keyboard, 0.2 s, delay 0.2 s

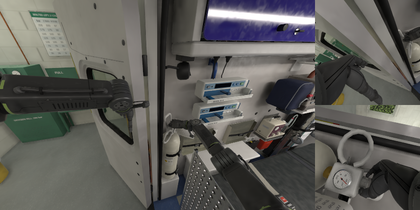R 117 532 647, -24 49 84, -97 -12 -21, 22, tips 13 15 105, 13 63 105, 5 37 62, -9 34 55, -18 33 50. L -123 297 376, 0 100 0, 26 0 -97, 81, tips 13 10 103, 18 -89 104, 3 -90 105, -11 -90 102, -24 -88 86. Camera 1571, 0 48 87, 100 0 0

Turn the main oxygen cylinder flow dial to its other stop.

R> x21 index 0 -4 0
